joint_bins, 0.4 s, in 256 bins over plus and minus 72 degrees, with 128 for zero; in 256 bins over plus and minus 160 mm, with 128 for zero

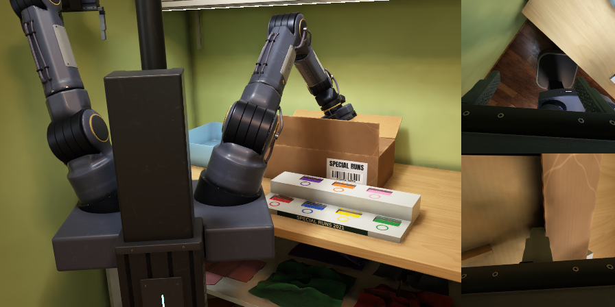R joints 12 46 -29 73 -31 59 19, 450 -562 125, -27 -42 -87, -47 -73 50, 0. L joints -12 19 1 51 -22 113 5, 457 264 504, 0 0 -100, 0 -100 0, 110. Torso joints 566. Base. Camera -997 -122 565, 95 -3 -30, -4 -100 -4

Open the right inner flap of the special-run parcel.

130 117 127 126 128 135 117 0 128 128 128 128 128 128 128 255 128 128 128 128
